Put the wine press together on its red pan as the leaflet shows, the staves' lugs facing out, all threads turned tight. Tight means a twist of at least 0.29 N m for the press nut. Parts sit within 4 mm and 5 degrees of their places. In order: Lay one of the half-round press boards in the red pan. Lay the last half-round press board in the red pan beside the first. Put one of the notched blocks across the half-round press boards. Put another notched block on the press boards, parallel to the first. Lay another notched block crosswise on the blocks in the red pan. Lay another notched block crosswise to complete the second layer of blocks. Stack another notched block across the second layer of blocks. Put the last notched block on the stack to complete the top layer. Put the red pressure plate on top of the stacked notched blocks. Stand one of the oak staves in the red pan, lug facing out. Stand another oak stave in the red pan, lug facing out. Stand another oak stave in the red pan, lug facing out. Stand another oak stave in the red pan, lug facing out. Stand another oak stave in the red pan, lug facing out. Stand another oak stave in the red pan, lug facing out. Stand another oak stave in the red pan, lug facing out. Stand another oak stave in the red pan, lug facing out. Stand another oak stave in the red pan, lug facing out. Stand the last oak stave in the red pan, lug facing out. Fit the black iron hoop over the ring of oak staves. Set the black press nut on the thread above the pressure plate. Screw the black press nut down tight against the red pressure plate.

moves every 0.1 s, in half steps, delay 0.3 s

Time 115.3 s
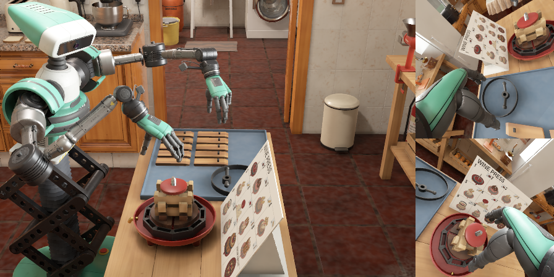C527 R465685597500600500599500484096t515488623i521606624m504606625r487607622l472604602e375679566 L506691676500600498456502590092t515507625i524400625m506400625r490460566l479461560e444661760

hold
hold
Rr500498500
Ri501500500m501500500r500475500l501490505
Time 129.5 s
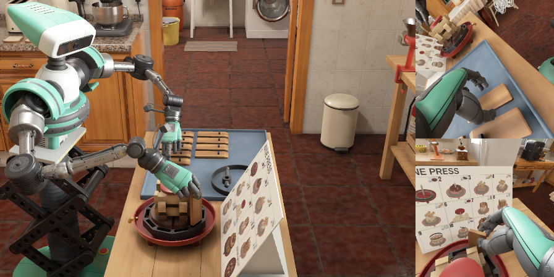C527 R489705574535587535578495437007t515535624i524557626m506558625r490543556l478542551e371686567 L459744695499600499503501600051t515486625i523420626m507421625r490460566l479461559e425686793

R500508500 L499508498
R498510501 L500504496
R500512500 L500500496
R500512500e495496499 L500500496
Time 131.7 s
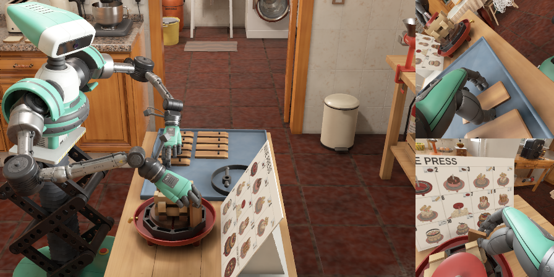C527 R489713574535587535577494437007t516535624i524557626m506558625r490543556l478542551e369687566 L459748694499600499503501600051t515486625i523420626m507421625r490460566l479461559e425687791

R503504498t500503499i500498499m500498499 Lt500495500i500505500m499505500
Rt500499500i500501500m500501500 Li500505500m500505500
R504500500t500499500i500502500m500502500 Lt500495500i500505500m500505500
R503484501t500499500i500502500m500502500
R503468501t500498500i500503500m500503500 Lt499495500
R499454510500498500500t500494500i499507500m500506500r500499502l500499501 L500502500t500492499i500504499m500503499
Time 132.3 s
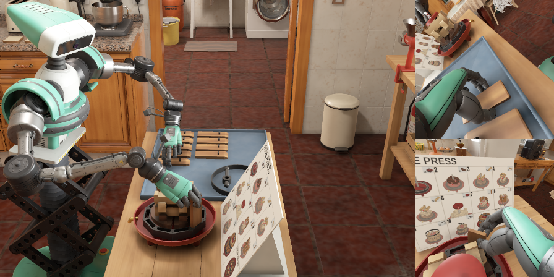C527 R490713574535587535577494437009t516534625i524558626m506558625r490543556l478542551e369687567 L459748694499600499503501600045t516485625i523425626m506425625r490460566l479461559e425687791

R495450526497494499500t500491500i499510500m500509500r500498504l500498504 L500500500t501480496i499510498m500508498r500500497l500500498
R487450554493480500500t500493500r501497505l501497504 L500490500t502469492i499515496m500513495
R483454575489466497500r500499506l501499505 L500474496497502499500t502474493i499513497m500512496r500500497l501500497
R481458586483450494500i500501500 L499454491493510492500t501476494i499514497r500500497
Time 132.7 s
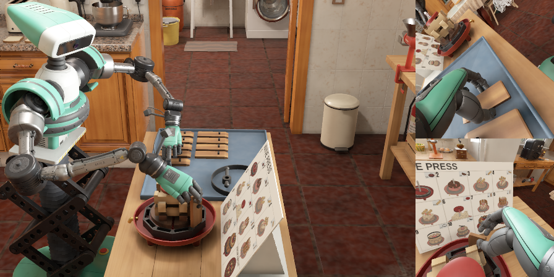C527 R490707575535587535577495437016t515531625i524562626m506562625r490543556l478542551e371687567 L459748694499600499503501600041t516484625i524428626m506428625r490460566l479461559e425687791

R481464583479440492500r500500504l501500503 L499444487489520485500t501479495i499512497m499511497r500500497l501499498
R481468578480434489500r500500502l500500502 L497442483485530479500t501481497i499511498m499510498r500500497l500500498
R483470577483434487500r500500502l500500502 L499446482478538474500t501483497i498509498m499508498r500500497l500500498e496490509
R483470577484434484500 L499448482472544472500t501485498m500507498l500500498
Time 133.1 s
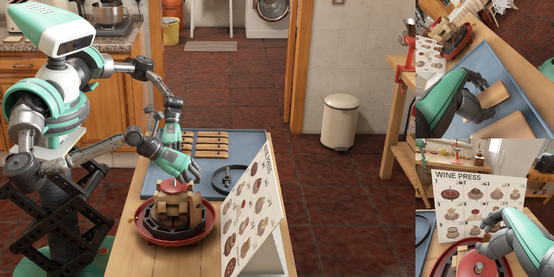C527 R486698588529589535589488456030t515524625i523570626m506569625r490541563l478539557e370685566 L459744693501600497506503600038t516482624i524429625m507428625r490460562l479461556e425686792

R483472577484432481500 L500450484469546472500t501486498i499507499m500506498r500499497l500499498
R481474578486432480500 L501450486467546475500t501488498i500506499m500505498l500499498
R480474577491432480500 L503452485465546479500
R483476577492432479500e537516516 L505452481463546480500t501489499r499499499l500499499
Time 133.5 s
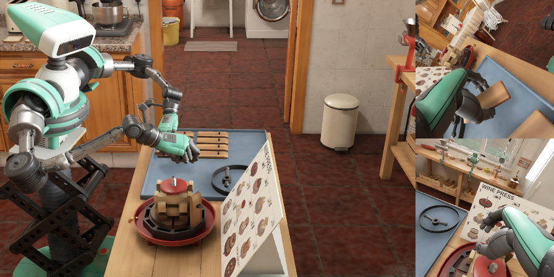C527 R482692604522592534597476503031t515524625i523570626m506569625r490541565l478539559e371685566 L459732689516597481532513594039t515483625i523429625m506429625r490460559l479460554e424684793

R483478577496434477500e544518520 L507454480462546483500t501488499
R483478577499434478500 L507454480460548487500t501486498i499507499m500506499r499498499l500499499
R483478577502434476500 L507454480459548489500
R482478580505434476500 L508456479459546494500
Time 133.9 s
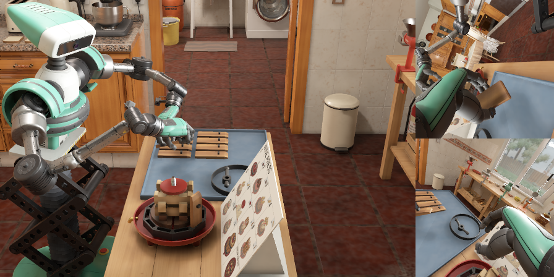C527 R477687620519592536580465549031t515524625i523570626m506569625r490541566l478539559e377688569 L460721684520585452563526573040t515483625i524429626m507428625r490459557l478459552e424688793

R481480583506436478500 L509456476461544497500t501488498m499505498e532520435
R482482587506446483500 L509454472465538500500t501490498i499506498e534510431
R482486587506458487500 L508452470472532500500t501491499i499505499m500504499
R484496572503476494500 L505460474484520500500t501489499m500504499
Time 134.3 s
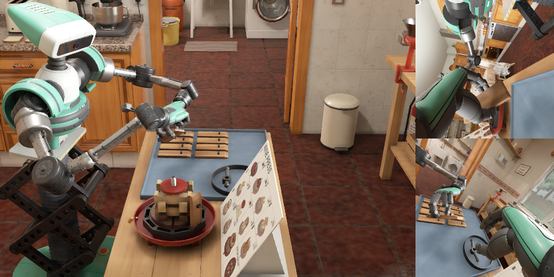C527 R473682636515588544542454578031t515524625i523570626m506569625r490541566l478539559e388693576 L461711679506566425585536538039t516483625i524429626m507428626r490457556l478458551e428695784

R489502548502490496500 L505470476494508501500t501485498i499507499m500506499l500500501
R495502524 L502484487498502501500t501483497i499508498m500507498
L500494496t500485497
Lt500486498m500506498l501500500
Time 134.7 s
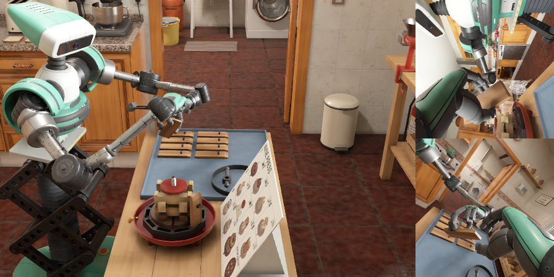C527 R469679654509585551512448585031t515524625i523570626m506569625r490541566l478539559e398695584 L463701673487549414591541510040t516483625i523429626m506429625r490457556l478458551e434696771

R500500500 Lt500487498i500507499
hold
hold
hold
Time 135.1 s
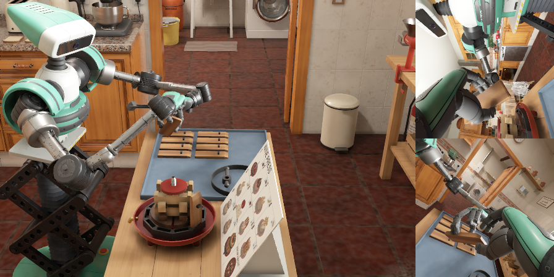C527 R468680657509585552510447584031t515524625i523570626m506569625r490541566l478539559e399696585 L463699671486548414591542509039t516483625i523429625m507429625r489457556l478458551e436695769

R497500499 Lm499505498
Lt500488498i499506499
hold
R500500500
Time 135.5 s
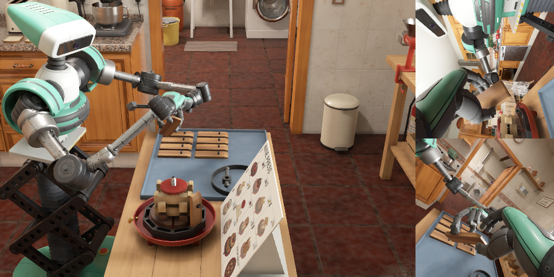C527 R468680656509585552510447584031t515524625i523570626m506569625r490541566l478539559e399696585 L463699671486548414591542509039t516483625i524429626m507429625r490457556l478458551e436695769

Lt500486498i499507499
R502506508499498503500t500506500i500494500m500495500 Lt500485497m500506498
R505518520499496505500
R507526524501496506500t500505500i500494500m500495500
R505524520t500505500i500494500m500495500 Lt501486498
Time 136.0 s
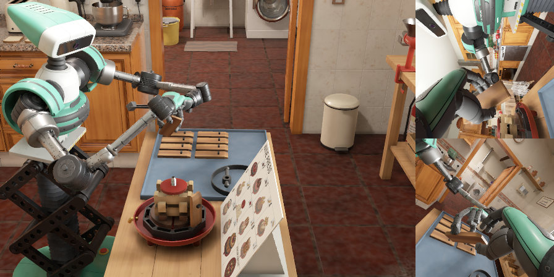C527 R468680656509585552511447584031t515524625i523570626m506569625r490541566l478539559e399696585 L463700672486548414591542509039t516483625i524429626m506429625r490457556l478458551e435695769

R502516511t500504500i500494500m500495500
Rt500505500i500493500m500495500
Rt500505500m500495500
Rt500502499i500498499m500499499
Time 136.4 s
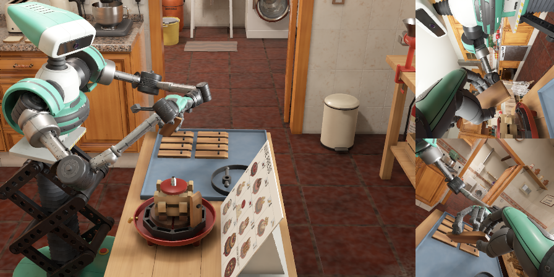C527 R469684660505585552511447584017t515530625i523562626m506563625r490541566l478539559e400698587 L463700672486548414590542509039t516483624i523428626m506429625r490457556l478458551e435695769

Rt501512496i499493497m500496498r500500499l501500499
Rt502521491i498489495m499492495r500500497l501500497
Rt502523491i498488495m499490495
Ri497487495m499490495r500500497l501500497
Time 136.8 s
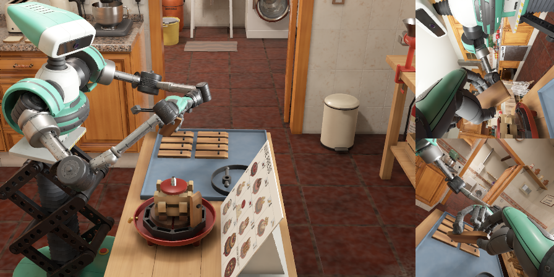C527 R469685661505585552511447584010t515533625i524558626m506558625r490541566l478539559e400698588 L463700672486549414591542509039t516483624i523428626m506429625r490457556l478458551e435695769

Rt502524490i497486494m499489495r500500497l501500498
Rl500500498 Lt500493499i500504499m500503499
Ri497486495m500490496r500500497l500500498 Lt500499500i500500501m500501500
Rt503523491i497487495l500500498 L499498503t500501500i500499500m500499500
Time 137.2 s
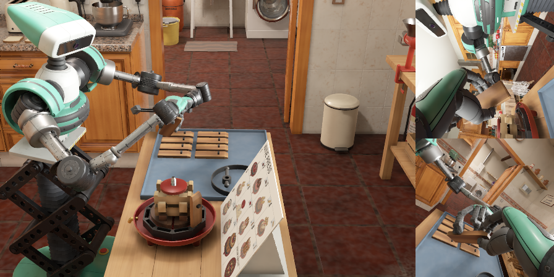C527 R469685661505585552511447584007t515536624i524557625m506557624r490541562l479539556e400699588 L463699671486548414591542509039t516483624i523429626m506429625r490457556l478458551e436695769

Lt500501500i500498500m500498500
Rt502521492i498488495m499491496r500501498l500501498 L502494511t500502500i500498500m500498500
Rt502520492m499492496 L505486525t500502500i500497500m500497500
R502498492t502519493i498489496r500501498 L520480542503496498500t500504500i500493499m500494500r500500503l500502502
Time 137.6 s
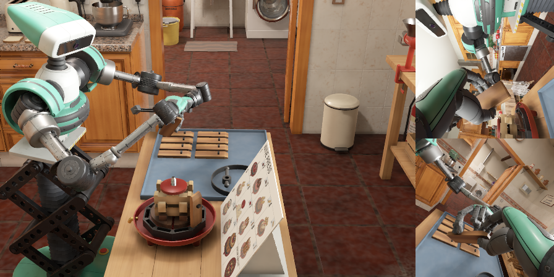C527 R469685661505585552511447584007t515536624i523557626m507557625r490540559l479540553e400699588 L463699672486548414591542509042t516485625i523427626m506427625r490457556l478458551e435695769

R505498476497502499500t502518493i498490496m500493496l500501499 L538480557511488498500t500501500i500495499m500495500r500501504l500501502
R513502451493512495500r499501499 L554488568521476500500t499499500r501503505l501502505e492466546
R524512430484526489500t502517494l500501499 L557498573534462499500r500502505l500500504e485458562
R532520416474540483500t502518494m499492497r500501499 L546514575543452503500r500500504l500501502e472458574
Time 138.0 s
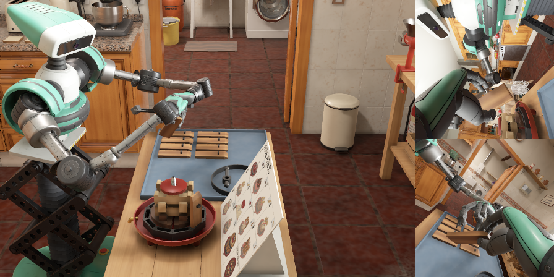C527 R469685660505585552511447584007t515535624i524557626m506557625r490541557l478541552e400698588 L466697678489550414591541512051t516488625i524422626m506422625r490457558l478459552e435694772

R535526413466552481500t503520493i497489496 L527530574548446507500r500499503l500500502
R537530413459558482500 L503548568548444511500r500500502
R539534417457560486500 L480562558548444514500r500500502l501500502
R542536417456562491500t503518493 L465570546544444520500
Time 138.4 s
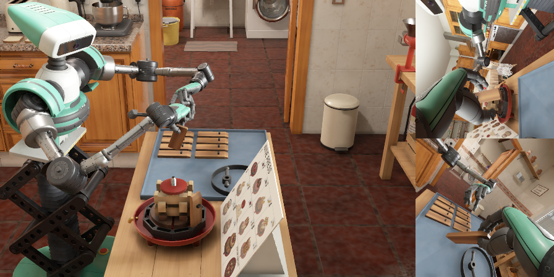C527 R476688645523590537525458587007t515535624i524556625m506558625r490542556l478542551e395696581 L477699694510570429582535546051t515486625i524420625m506421625r490459563l478460556e431687784

R542538417453562495500 L456574535543446526500r500500501
R540538418457556497500t503517494 L454580525540446530500l500500501
R536536419465546500500i499489496 L454582516537444532500
R526532429476532502500t502517494m500493497 L458586511531448533500
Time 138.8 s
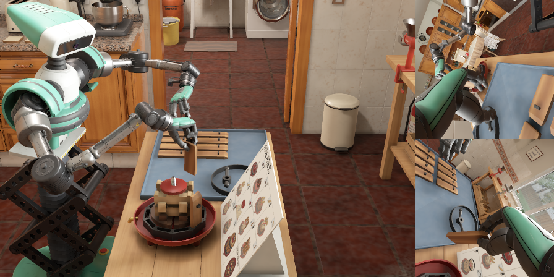C527 R485696626538592495558480579007t515536624i523557626m506558625r490543556l478542551e387691574 L472713706521591464551521583051t515486625i524420625m506421625r490459566l479460559e420681798

R510524446487518501500 L465592507524458530500e497506502
R498514469494508501500e489494493 L474584503515470521500e501510497
R496508486 L485564502507484512500e501510497
Rt502516494i497490496 L493538500
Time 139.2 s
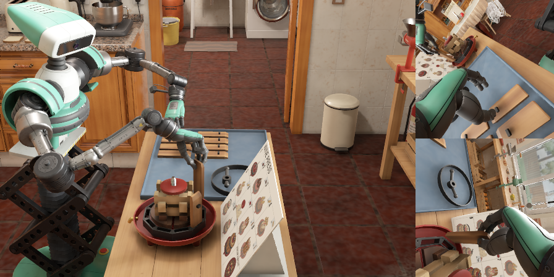C527 R492703609533588465579495562007t515535624i525557626m507558625r490543556l478542551e388689574 L463731710507600493514506599051t515486625i524420625m506421625r490459566l478460559e415680803

Rt502515495 L498518501
hold
hold
hold
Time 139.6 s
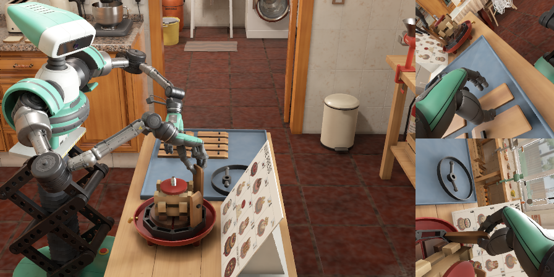C527 R492705606531588463580496560007t515535624i524557626m507558625r490543556l478542551e387689573 L460743711499600498503502600051t515486625i524420625m506421625r490459566l478460559e415682802

hold
hold
L500498500
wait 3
R497498499501500497500 L497500499
R492498498500502496500 L495502496503500501500
R489498497500504493500 L497506495
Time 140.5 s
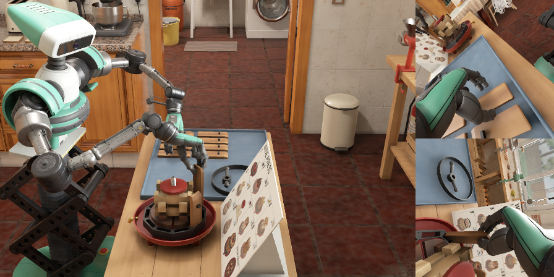C527 R492705606532588463580496560007t515535624i524556626m507557625r490543556l478542551e387689573 L460743711499600498503502600051t515486625i524420625m506421625r490459566l478460559e415682802

R488500495500504493500i498491497 L498506497
R491502496 L500508500
R496506498501502497500t503516495 L500510500
R499508498 L500512500
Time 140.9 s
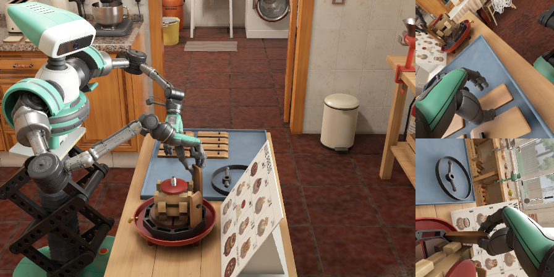C527 R490704606534586463581493559007t515535624i524556626m507557625r490543556l478542551e385689572 L459744710499600499503501600051t515486625i524420625m506421625r490459566l478460559e416682802

R500510500 L500512500
R498510501 L499508498
R498510501 L498504497
R500512500t502514495m499495497 L499502494
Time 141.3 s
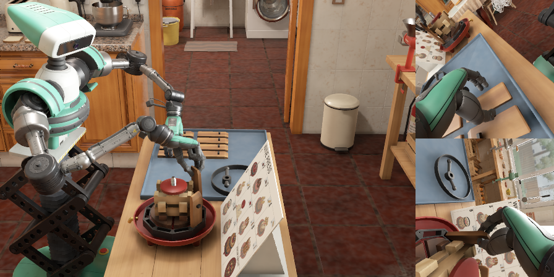C527 R489706605535586463581492558007t516535624i524557626m507557625r490543556l478542551e382689571 L459746710499600499503501600051t515486625i524420625m506421625r490459566l478460559e416683801

R500512500 L499502494
R500512500 L500504496
R500510500t503515495 L499506498
R500510500t503517494i498490496m500493497 L500508500
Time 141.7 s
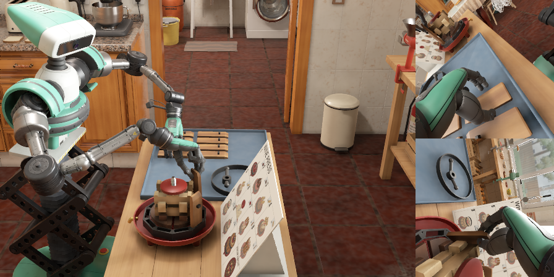C527 R489708605535586463581492558007t516535624i524557626m506558625r490543556l478542551e382690571 L459747709499600499503501600050t515486625i524420625m506421625r490459566l478460559e416684801

R498510501
R498512501
R500512500m499493497 L498500501
R500510500
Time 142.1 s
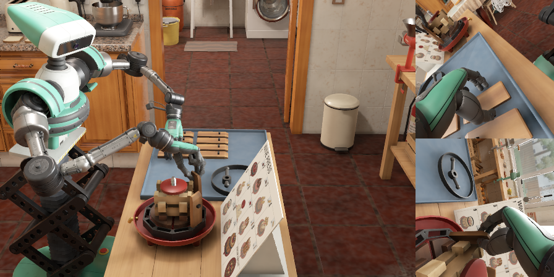C527 R489711605535586463581492558007t516535624i524557626m507558625r490543556l478542551e381691571 L459748709499600499503501600051t515486625i524420625m506421625r490459566l478460559e417684800

hold
hold
hold
R501500502t502511497i499494498m500496499 Lt500495500i500504500m500505500
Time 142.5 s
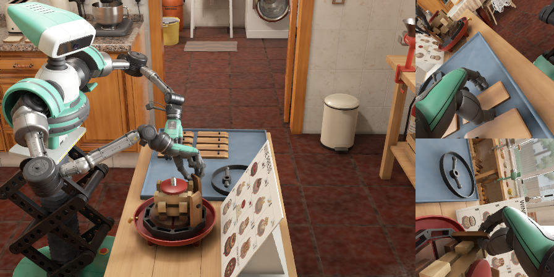C527 R489713605535586463581491558007t515535624i523557626m506558625r490543556l478542551e381691571 L459748709499600499503501600050t515486625i524420625m506421625r490459566l478460559e417685800

R504500502t500502500i500499500m500499500 Li500505500
R504498502t500499500i500501500m500501500 Lt500495500i500505500m500505500
R503496501t500499500i500501500m500502500 Lt500495500i500505500m500504500
R501488502t501498499i500502499m500502499 Lt500499500i500501500m500501500
R501478502t501498500i500503500m500502500 Lt501487497i499505499m500506498r500500498l501500499
R501464502t500493500i500509500m500507500r500499502l500499502 Lt502474493i499511497m500511496r500500497l501500497
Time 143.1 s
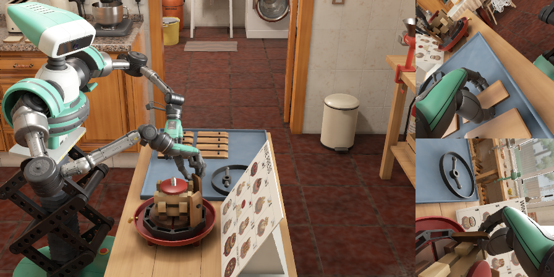C527 R490713606535586463581492558010t515534625i524558626m506559625r490543556l478542551e381692572 L459748709499600499503501600043t515483625i524425625m506425625r490459566l478460559e417685801

R499458505500498500500t500492500i500510500m500509500r500499503l500499503 L500496500t502470492i499514497m500514496
R495456519503496501500m500507500r500498507l501498506 L501484497500502500500t502474493m499513496r500500497l501500497
R492458535506492503500l500499504 L500468493498504497500t502474493m499514496r500500497
R488460547513484506500l500500502 L500452484493512488500t502476494i499512498m499513496l500500498
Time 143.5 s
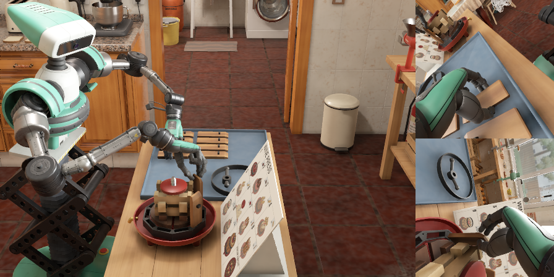C527 R490709606535586463581492558017t515530624i524562626m506562625r490542556l478541551e382691572 L459748709499600499503501600039t515480624i523426625m506427625r490459564l479460558e417685801

R485460553519474509500r500500503l500500502 L501442474490522478500t502478495i499511498m500511497r500500497l500500498
R486462555525468511500 L501442469482536469500t502480496i499510498m500510497l500500498
R487464556527462514500r500500502 L501444469476544463500t501483496i499509498m500509497r500499497l500499498
R487466556529460518500l501500502 L501452474470548460500t501484497i499508499m499508498l500499498
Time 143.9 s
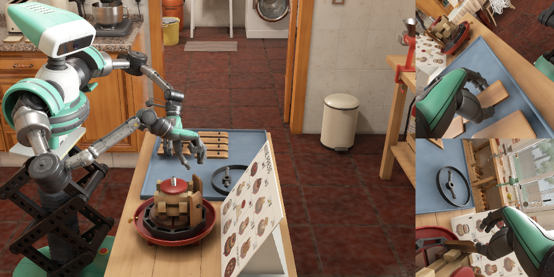C527 R489701612535588469578491562030t515524624i524569625m506569625r490540563l478540556e385689573 L459743707503600497507502600038t515480624i524427625m506427625r490460561l479460555e417683801

R486466559528460521500r500500501 L501454474466548462500t501485497r500499498
R487468561526460524500 L503456473463548464500l500499499
R487468561524458525500l500499501 L507456473460548468500m500508498r499499499l500499499e503514494
R489470560522460526500 L508458470458548471500
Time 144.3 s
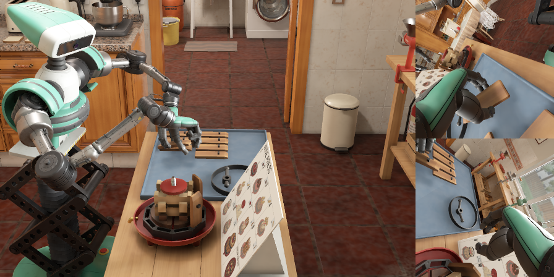C527 R485693625531595494561485578030t515524624i524569625m506569625r490540565l478540558e391688575 L461731700524595478537512592039t515481624i524427625m506427625r490459558l479459552e416683802

R490472562520460526500 L510460469455548475500
R489474564518460527500 L508462470453550479500r500499499
R487476565515460530500 L510462469450550483500
R486478566513464530500 L512462465451548487500
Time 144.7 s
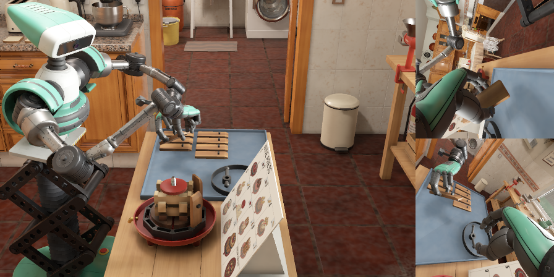C527 R481687638511598517539480590030t515524624i524569625m506569625r490540566l479539560e402687583 L462721693532577444569522569039t515481624i524426626m506427625r490458557l478458551e416686801

R486480566510468524500e545472557 L512462461451546492500e539558412
R484484560507476519500 L510462454455542494500e537560397
R485488553503484512500 L506464450464536498500e532552393
R487498540501492506500 L502472452477522500500e523536412
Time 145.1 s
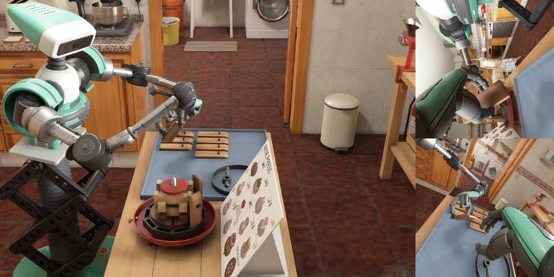C527 R477682652485595527517476595030t515524624i524569625m506569625r490540566l479539560e414683596 L464712686515548414590529531039t515481624i524426626m506427625r490457556l478458551e422696791

R488504528 L502482460488510500500e510524438
L500492477e504512467
hold
hold
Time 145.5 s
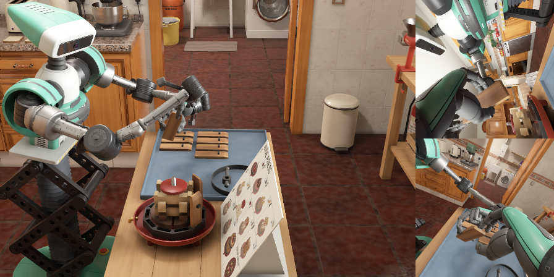C527 R474679663472592527507474596030t515524624i524569625m506569625r490540566l479539560e419680604 L465704676492523403595531500039t515481624i524426626m506427625r490457556l478458551e429706771

hold
hold
hold
R498512508502498503500t500504500i500495500m500495500
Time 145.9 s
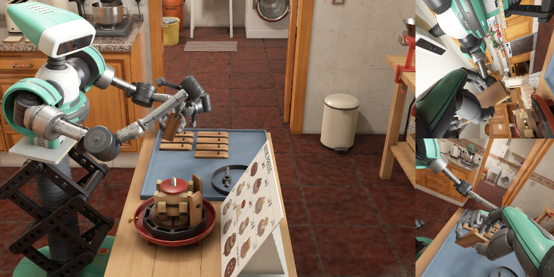C527 R473680664472592527507474596030t515524624i524569625m506569625r490540566l479539560e419681604 L465703673491522403595530498039t515481624i524426626m506427625r490457556l478458551e429708767

R495524515503496505500
R493528516501496506500t500504500i500495500m500495500
R493520509t500504500i500495500m500495500
R495510503i500495500m500495500
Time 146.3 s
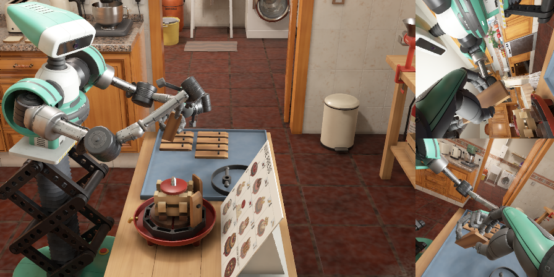C527 R473682665470592527507473596026t515526624i524567626m506567625r490540566l479539560e419682604 L465703673492522403595530498039t515481624i524426626m506427625r490457556l478458551e429708767

Rt500504500i500494500m500495500
R498500501t500504500i500494500m500495500
Rt500504500m500496500
Rt500502500i500498500
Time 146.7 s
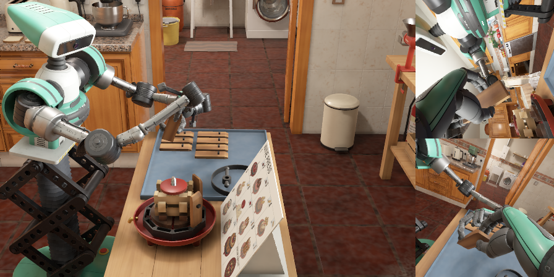C527 R471685667468591527506473596015t515530624i524561626m506560625r490540566l479539560e418684605 L465703673492522403595530499039t515481624i524426626m506427625r490457556l478458551e429708767

Rt501511496i499494497m499495497r500500499l500501499
Rt502523491i498489495m499491495r500500497l501500497
Rt503526489i497487494m499489494l501500497
Rr500500497l501500497 L500498500500502500500t500489498i500506499m500506498
Rt503525490i497486495m499488494r500500497l501500497 Lt500496500i500502500m500502500
Rr500500497 L498498501t500501500i500499500m500499500
